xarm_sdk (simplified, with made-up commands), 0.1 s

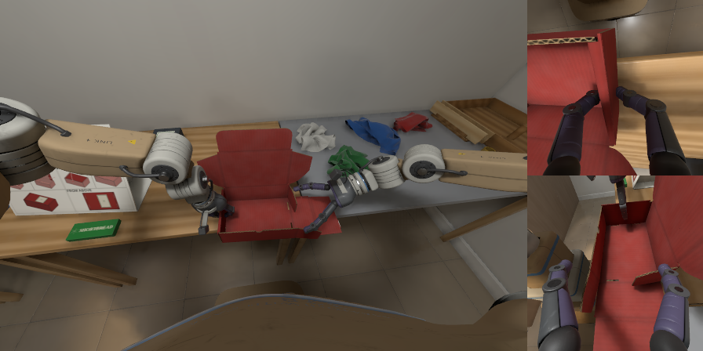R 338 -158 907, -3 85 -53, 99 -5 -14, 126, tips 0 -73 146, 0 74 146. L 375 92 842, 15 -12 -98, 8 99 -11, 4, tips 0 7 145, 0 -13 145. Base. Head -7 51. Camera 96 -12 1373, 63 -8 -78, -12 -99 0
right.set_servo_cartesian([338.2, -157.7, 906.9, -165.3, -57.1, 74.5])
right.set_gripper_position(850)
right.move_thumb(0.0, -73.2, 146.0)
right.move_index(0.0, 74.4, 146.1)
left.set_servo_cartesian([375.2, 92.4, 841.9, -173.5, 9.2, 176.7])
left.set_gripper_position(25)
left.move_thumb(0.0, 7.4, 144.5)
left.move_index(0.0, -13.0, 145.2)
base.move(0.0, 0.0, 0.0)
head.move(-7.1, 50.7)

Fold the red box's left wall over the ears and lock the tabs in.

right.set_servo_cartesian([344.1, -106.4, 922.1, -176.4, -61.0, 84.1])
right.set_gripper_position(785)
right.move_thumb(0.0, -69.3, 145.9)
right.move_index(0.0, 62.4, 146.1)
left.set_servo_cartesian([375.4, 92.7, 841.9, -173.5, 9.2, 176.7])
left.set_gripper_position(0)
left.move_thumb(0.0, -5.0, 138.5)
left.move_index(0.0, 5.3, 137.0)
base.move(0.0, 0.1, 0.0)
